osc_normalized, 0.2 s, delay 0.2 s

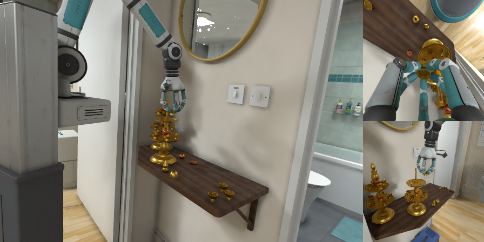R 448 -199 275, 15 -2 -99, 60 80 7, 28, tips 0 -23 145, 20 -7 144, 13 17 145, -13 18 145, -21 -7 145. Base. Camera -397 -694 384, 87 46 -16, 48 -87 9

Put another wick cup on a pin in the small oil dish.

[0.084, 0.135, -0.023, -0.021, 0.016, -0.052, 0.83, 0.000, 0.000, 0.000, 0.000, 0.000, 0.000, 0.000, 0.000, 0.000, 0.000, 0.000, 0.000, 0.000, 0.000, 0.000, 0.000, 0.000, 0.000]
